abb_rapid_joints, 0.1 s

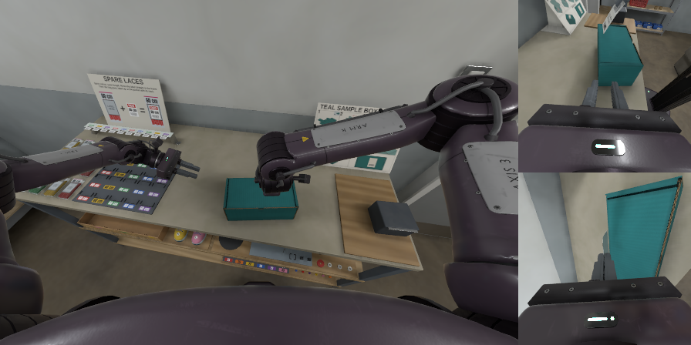R joints 101 19 -109 116 -75 -36 95, 492 -31 1070, 62 2 -78, -78 -2 -62, 0. L joints 88 52 -126 66 -15 70 -136, 546 251 1017, -7 -88 -46, -100 8 0, 24. Torso joints 847. Base. Head 0 52. Camera 132 4 1551, 61 0 -79, 0 -100 0
T_ROB_R: MoveAbsJ [101.1,19.0,-108.8,116.0,-75.1,-35.8,95.0], vmax, fine, tool0;
T_ROB_R: g_MoveTo 0.2;
T_ROB_L: MoveAbsJ [88.1,52.3,-125.8,65.8,-15.1,70.5,-135.7], vmax, fine, tool0;
T_ROB_L: g_MoveTo 24.0;
Set_torso [847.0];
Set_base [0.0,0.0,0.0];
Set_head [-0.1,52.0];

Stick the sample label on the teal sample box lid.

T_ROB_R: MoveAbsJ [103.2,15.7,-110.0,115.3,-74.8,-33.2,97.9], vmax, fine, tool0;
T_ROB_R: g_MoveTo 3.2;
T_ROB_L: MoveAbsJ [88.3,52.3,-125.8,66.1,-15.3,70.3,-135.6], vmax, fine, tool0;
Set_torso [845.7];
